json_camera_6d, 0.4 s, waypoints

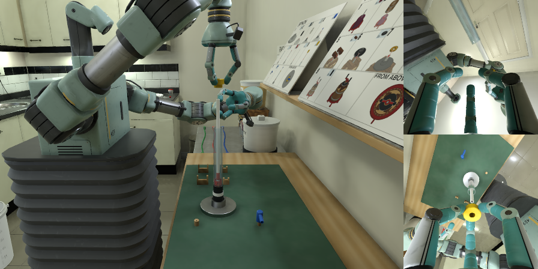R 49 -155 749, 2 96 27, -100 1 4, 28, tips 0 -20 146, 21 13 146, -19 10 146. L 76 -94 890, -55 24 -80, 83 14 -54, 35, tips 0 25 147, 22 -13 146, -22 -13 147. Base. Camera 1324, -2 -96 -27
{"right": {"position": [0.049, -0.155, 0.749], "rotation": [-0.036, 0.272, -0.962, -0.999, 0.007, 0.040], "gripper": 0.028, "thumb": [0.000, -0.020, 0.146], "index": [0.021, 0.013, 0.146], "middle": [-0.019, 0.010, 0.146]}, "left": {"position": [0.076, -0.094, 0.890], "rotation": [0.016, 0.962, 0.274, 0.832, 0.139, -0.537], "gripper": 0.035, "thumb": [0.000, 0.025, 0.147], "index": [0.022, -0.013, 0.146], "middle": [-0.022, -0.013, 0.147]}, "base": [0.000, 0.000, 0.000]}

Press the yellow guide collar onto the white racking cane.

{"right": {"position": [0.049, -0.138, 0.753], "rotation": [-0.036, 0.278, -0.960, -0.999, 0.011, 0.041], "gripper": 0.013, "thumb": [0.000, -0.008, 0.141], "index": [0.006, 0.005, 0.139], "middle": [-0.003, 0.000, 0.138]}, "left": {"position": [0.076, -0.093, 0.890], "rotation": [0.016, 0.961, 0.275, 0.832, 0.140, -0.536], "gripper": 0.035, "thumb": [0.000, 0.025, 0.147], "index": [0.022, -0.013, 0.146], "middle": [-0.022, -0.013, 0.147]}, "base": [0.000, 0.000, 0.000]}
